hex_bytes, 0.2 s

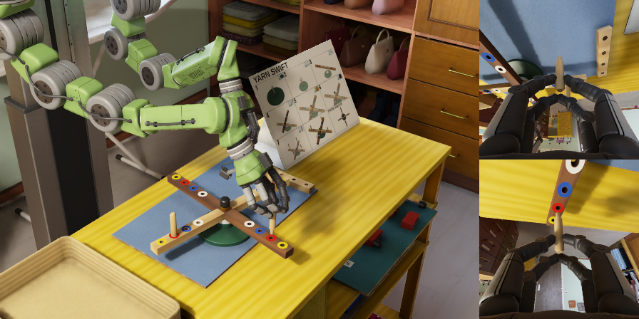R 90 827 1123, 51 82 -26, 46 0 89, 7, tips 18 -11 145, 18 12 145, -18 3 146, -18 -6 145. L 19 832 1414, 23 90 -36, 85 -1 52, 7, tips 18 12 145, 18 -11 145, -18 -7 146, -18 3 146. Base. Camera 987, 0 53 85, 100 -1 0

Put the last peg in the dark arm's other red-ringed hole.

800800800800800800FFF80080080080080080080080080080080080082A5B07AD8C07FF986FFF800800800800800800800800800800800800800800800
